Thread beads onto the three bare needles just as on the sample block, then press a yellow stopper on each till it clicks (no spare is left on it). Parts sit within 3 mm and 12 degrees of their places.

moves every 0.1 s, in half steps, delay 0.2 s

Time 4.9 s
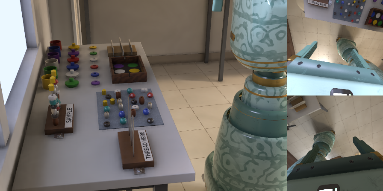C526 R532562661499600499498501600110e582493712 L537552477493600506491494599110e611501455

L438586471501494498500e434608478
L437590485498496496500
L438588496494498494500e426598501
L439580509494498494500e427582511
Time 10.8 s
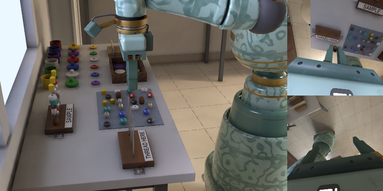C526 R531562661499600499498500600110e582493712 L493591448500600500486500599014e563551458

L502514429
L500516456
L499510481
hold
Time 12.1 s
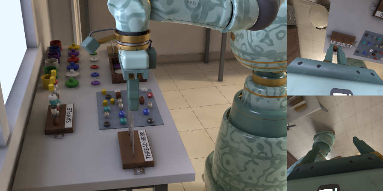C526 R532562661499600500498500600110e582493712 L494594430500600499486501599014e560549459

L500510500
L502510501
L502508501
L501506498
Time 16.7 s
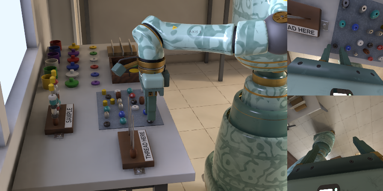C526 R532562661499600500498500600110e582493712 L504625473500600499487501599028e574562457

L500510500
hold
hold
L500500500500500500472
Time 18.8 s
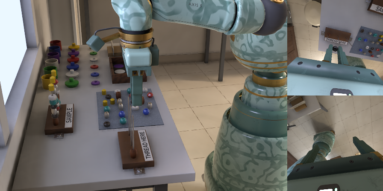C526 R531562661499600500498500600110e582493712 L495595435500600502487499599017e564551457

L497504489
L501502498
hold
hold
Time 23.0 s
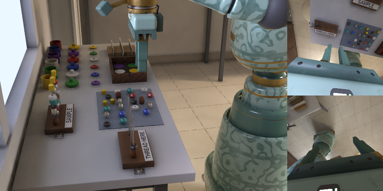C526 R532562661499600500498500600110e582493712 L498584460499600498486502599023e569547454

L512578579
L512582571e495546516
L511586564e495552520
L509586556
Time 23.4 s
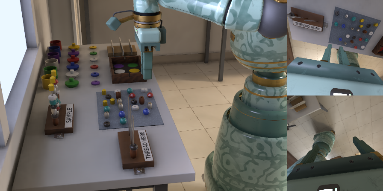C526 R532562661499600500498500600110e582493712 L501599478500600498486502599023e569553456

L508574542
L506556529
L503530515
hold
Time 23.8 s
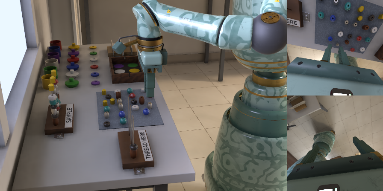C526 R531562661499600500498500600110e582493712 L503617491500600499486501599023e568564460

hold
hold
L501502498500500500497
L501508498
L500516500
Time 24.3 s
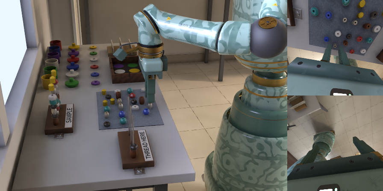C526 R531562661499600500498500600110e582493712 L503621493500600499486501599023e568566461

L500522500
L500522500
L502520501
hold
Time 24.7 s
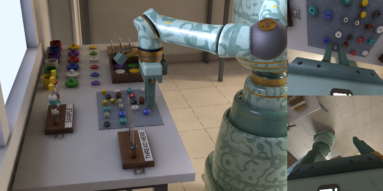C526 R531562661499600500498500600110e582493712 L503625492500600499486501599020e569568462

L500502500
hold
hold
L500498500500500500480
hold
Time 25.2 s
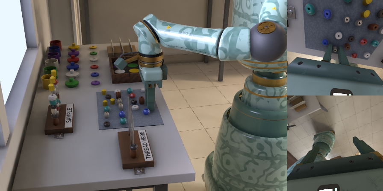C526 R531562661499600500498500600110e582493712 L503628492500600499486501599020e569569462

hold
hold
L501494498
L501468498
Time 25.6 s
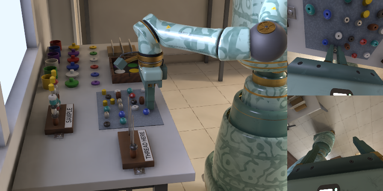C526 R531562661499600500498500600110e582493712 L503628492500600499486501599012e569569462

L500440493
L497424473
L494420450
L490424434501500498500
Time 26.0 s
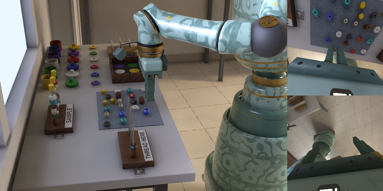C526 R531562661499600500498500600110e582493712 L503619491500600499486501599012e568565461

L488432424
L487440419
L487444414
L488452410
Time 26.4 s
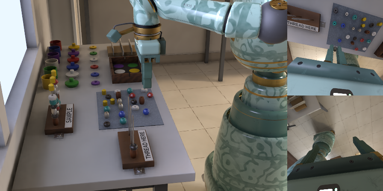C526 R531562661499600500498500600110e582493712 L501603476500600500486500599012e570556456

L484460408e493488500
L483468405e483496506
L483478402
L482496399
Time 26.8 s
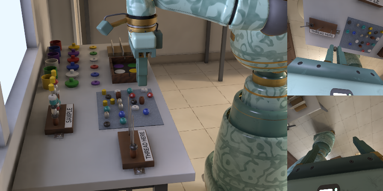C526 R532562661499600499498500600110e582493712 L498592456501600501486500599012e569551455

L483512402
L488524421
L492528447
L495518472
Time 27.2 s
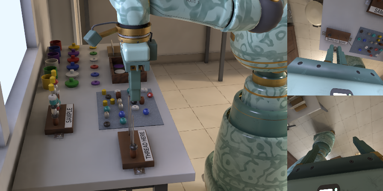C526 R531562661499600500498500600110e582493712 L495593435501600502486498599012e562550458

hold
hold
hold
hold
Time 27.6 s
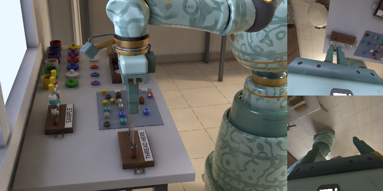C526 R531562661499600500498500600110e582493712 L494596429501600500486500599012e558551460

L500502500
L500506500
L500508500
L500508500
L500508500
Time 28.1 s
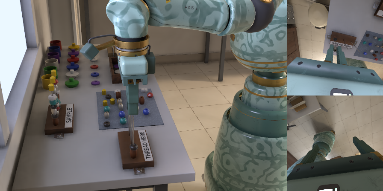C526 R531562661499600500498500600110e582493712 L494597429501600500486500599012e558551461

L502508501
hold
hold
hold
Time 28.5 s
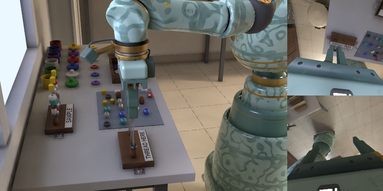C526 R531562661499600500498500600110e582493712 L494599429501600500486500599012e558552461

L500536500
L500574500
L498578499
L499562497
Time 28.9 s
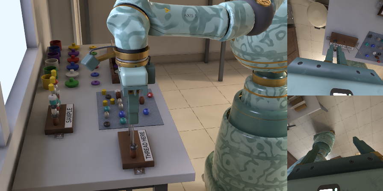C526 R532562661499600499498500600110e582493712 L494605430501600500486500599012e558553461

R502498501 L500534500
hold
hold
hold
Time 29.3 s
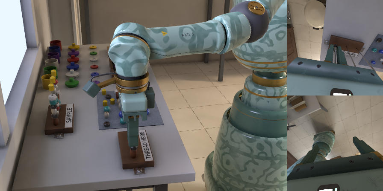C526 R531562661499600500498500600110e582493712 L494616429501600500486500599012e557558463

L500498500500500500516
hold
hold
hold
L502494501
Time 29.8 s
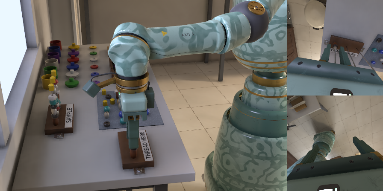C526 R532562661499600500498500600110e582493712 L494616429501600500486500599028e557558463

L502468501
L502436501
L502410501
L499400506
L492404526500500500500
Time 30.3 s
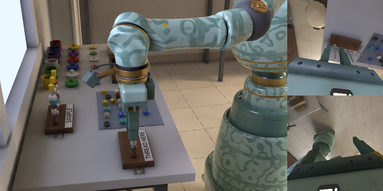C526 R531562661499600500498500600110e582493712 L494608429501600500486500599028e558555462

L482422547
L472466569
L463512585
L463548585
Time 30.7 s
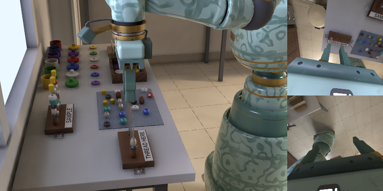C526 R532562661499600500498500600110e582493712 L491588435500600500486500599028e557549461

L466564575
L470574568
L473580563
L474584557
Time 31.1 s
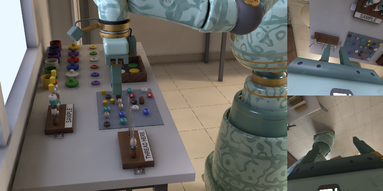C526 R531562661499600500498500600110e582493712 L483596452501600499486501599028e553554465

L477584551
L484574539
L489554526
L495528513
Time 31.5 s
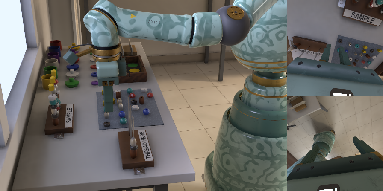C526 R531562661499600500498500600110e582493712 L477615465501600500486501599028e549563473

hold
hold
L500498500
L500500500
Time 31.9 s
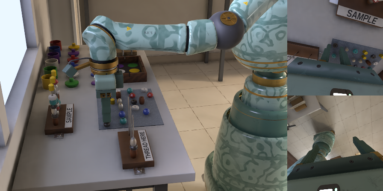C526 R532562661499600500498500600110e582493712 L476623469501600500486501599028e547566476

L500512500
L502522501
L502524501
L503520499
L501512498
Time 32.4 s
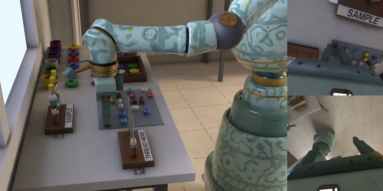C526 R532562661499600500498500600110e582493712 L476625469501600500486501599028e547567476

hold
L500498500
hold
L500498500500500500472
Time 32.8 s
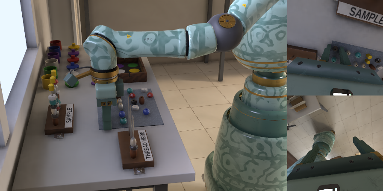C526 R532562661499600500498500600110e582493712 L476628469501600500486500599028e547568477

hold
hold
hold
L502494501
L503466499
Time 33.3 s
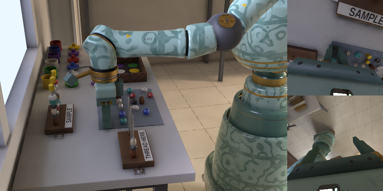C526 R532562661499600500498500600110e582493712 L476628469501600500486501599017e547568477

L505436491
L514418476
L522412457
L527414442
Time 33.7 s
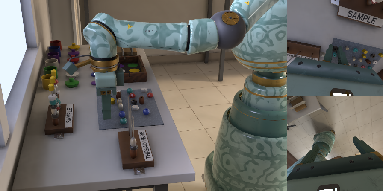C526 R531562661499600500498500600110e582493712 L476619468500600499486501599017e548566475

L533424431
L536434422
L537446415
L540462410
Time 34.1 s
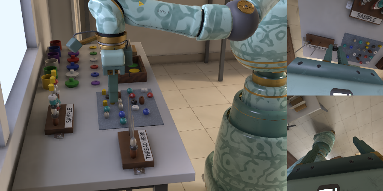C526 R532562661499600499498500600110e582493712 L483601454500600500486500599017e552558467

L541480408
L534500425
L524516447
L513514470
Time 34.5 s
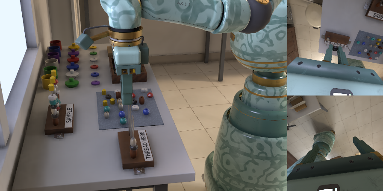C526 R532562661499600499498500600110e582493712 L492594435501600501486499599017e557552461

hold
hold
hold
hold
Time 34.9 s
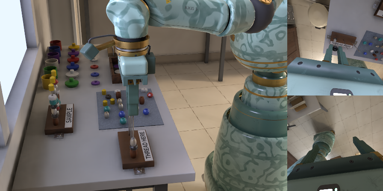C526 R532562661499600499498500600110e582493712 L494596429501600500486500599017e558551461

L500502500
L500504500
L500506500
L502508501
L502508501
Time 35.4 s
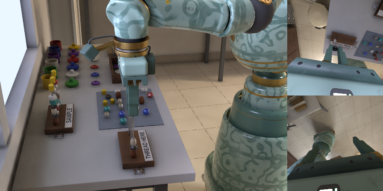C526 R532562661499600500498500600110e582493712 L494597429501600500486500599017e558551461

L500508500
hold
hold
hold
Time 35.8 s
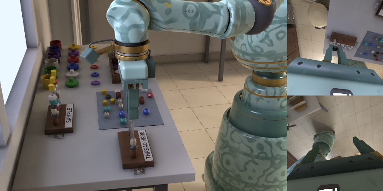C526 R532562661499600500498500600110e582493712 L494599429501600500486500599017e558552461

L502528501
L500554500
L498558499
L500546500
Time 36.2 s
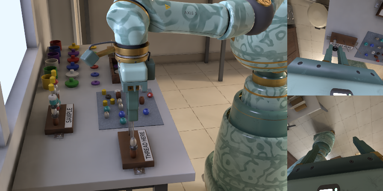C526 R532562662499600499498500600110e582493712 L494602430501600500486500599017e558553461

L500524500
hold
hold
L500498500500500500510
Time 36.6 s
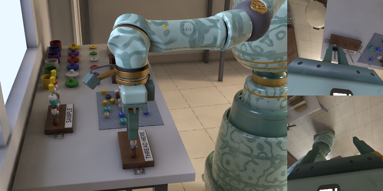C526 R532562661499600500498500600110e582493712 L494612429501600500486500599017e558557463

hold
hold
L503500499
L503494499
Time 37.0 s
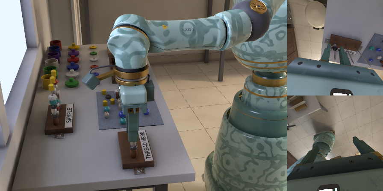C526 R532562661499600500498500600110e582493712 L494612429501600500486500599027e557557463

L502468501
L501438503
L499416506
L495408516
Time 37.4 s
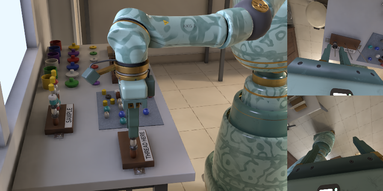C526 R531562661499600500498500600110e582493712 L494607429501600500486500599027e558556462

L489422542
L481448570
L473484586
L471516594
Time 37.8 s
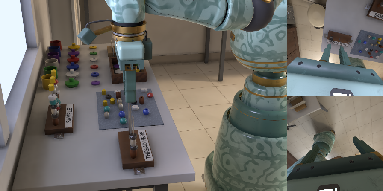C526 R532562661499600500498500600110e582493712 L492589436500600500486500599027e558550460

L472538592
L472546588
L474554584
L475558580
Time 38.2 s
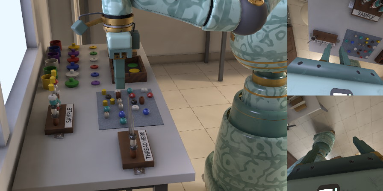C526 R532562661499600500498500600110e582493712 L485593456501600499486501599027e555553463

L476562578
L475564576
L477568572
L478566566
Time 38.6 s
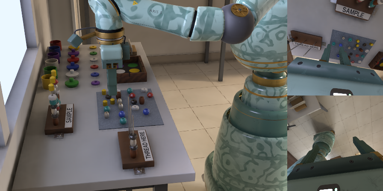C526 R532562661499600500498500600110e582493712 L479607473501600499486501599027e551560469

L482556554
L489542540
L495522520501500503500
hold
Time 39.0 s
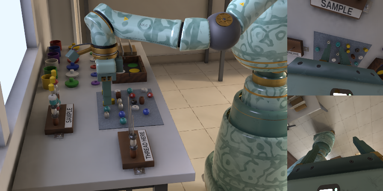C526 R531562661499600500498500600110e582493712 L474621487501600499486501599027e546567478

hold
hold
L500512500
L501524498
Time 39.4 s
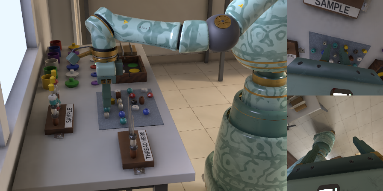C526 R532562661499600500498500600110e582493712 L474622488500600500486500599027e546569480

L501524498
L500518500
L500512500
hold
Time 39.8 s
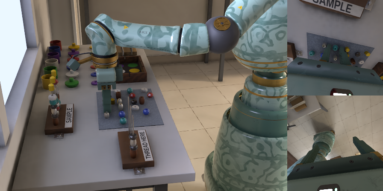C526 R532562661499600500498500600110e582493712 L474627488500600500486500599027e546570480

hold
hold
L502498501500500500473
hold
hold
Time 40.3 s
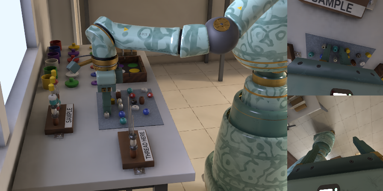C526 R532562661499600500498500600110e582493712 L474628488500600500486500599027e546571481

hold
L501482498
L501454498
L505432487
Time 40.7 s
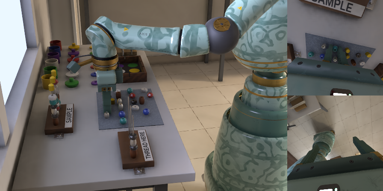C526 R532562661499600500498500600110e582493712 L474628488501600500486500599017e546571481

L512420468
L518422448
L524430435
L526438427
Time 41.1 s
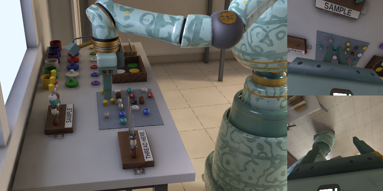C526 R532562662499600499498500600110e582493712 L476613483500600500486500599017e547566476

L527446421
L527454417
L528460415
L530468411
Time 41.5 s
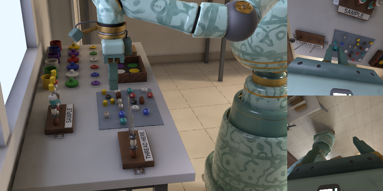C526 R532562661499600499498501600110e582493712 L481600467500600500486500599017e552558467

L530476409
L529486406e511490488
L529498406
L527510417498500499500
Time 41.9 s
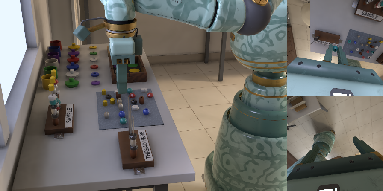C526 R532562661499600499498501600110e582493712 L488593447500600501486499599017e557553462

L521516436
L513514461
L505508484
hold
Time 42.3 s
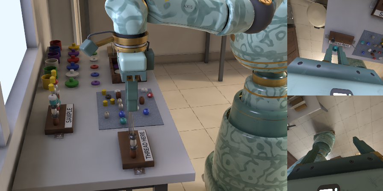C526 R532562661499600499498500600110e582493712 L494596431501600501486499599017e558551461

hold
hold
hold
L502502501
L502506501
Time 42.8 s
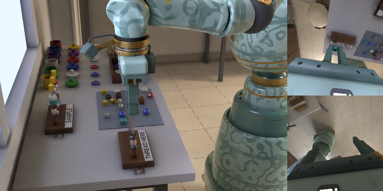C526 R532562661499600500498500600110e582493712 L494596429501600500486500599017e558551461

L500506500
L500508500
L500508500
L500506500
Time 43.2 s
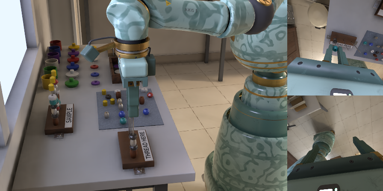C526 R532562661499600500498500600110e582493712 L494598430501600500486500599017e558552461

hold
hold
L502500501
hold
hold
